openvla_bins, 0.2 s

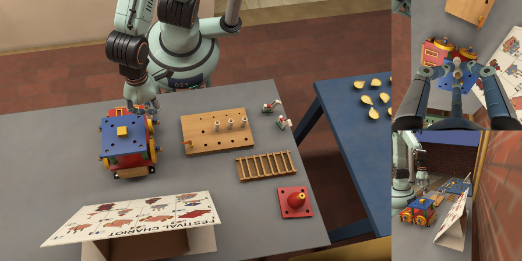R -147 -65 861, 2 46 89, -2 89 -46, 12, tips 0 -13 145, 13 7 146, -12 7 146. Base. Camera 968, -1 -46 -89

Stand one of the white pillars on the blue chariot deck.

101 129 120 128 128 128 0 128 128 128 128 128 128 128 128 128 128 128 128
